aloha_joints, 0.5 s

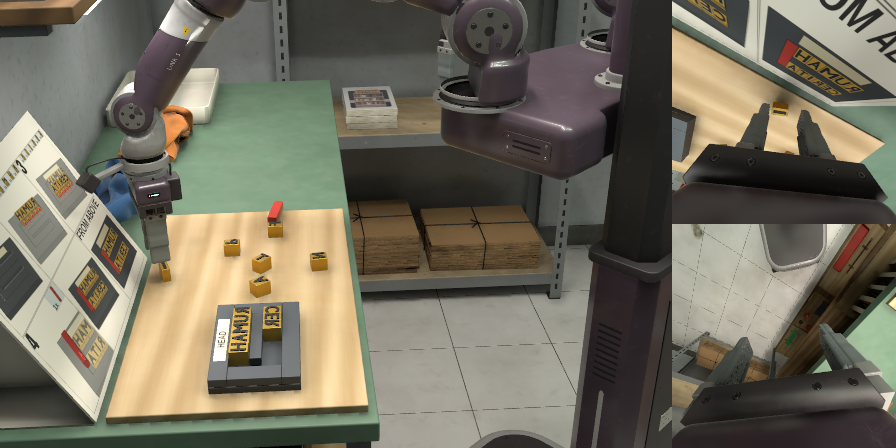R joints -15 7 31 120 0 22 15, 330 -115 200, 0 0 -100, 0 100 0, 94. L joints 46 58 19 66 0 37 -158, 394 540 65, -1 -1 -100, 93 -38 -1, 41. Torso joints 800. Base. Camera -659 1137 675, 66 -61 -44, -69 -73 -2
[0.811, 1.016, 0.335, 1.156, -0.002, 0.645, -2.766, 0.43, -0.263, 0.129, 0.546, 2.090, 0.001, 0.376, 0.262, 1.00, 0.800, 0.000, 0.000, 0.000]

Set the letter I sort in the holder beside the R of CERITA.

[0.824, 1.067, 0.335, 1.122, -0.001, 0.629, -2.770, 0.43, -0.263, 0.130, 0.546, 2.089, 0.001, 0.377, 0.262, 1.00, 0.800, 0.000, 0.000, 0.000]
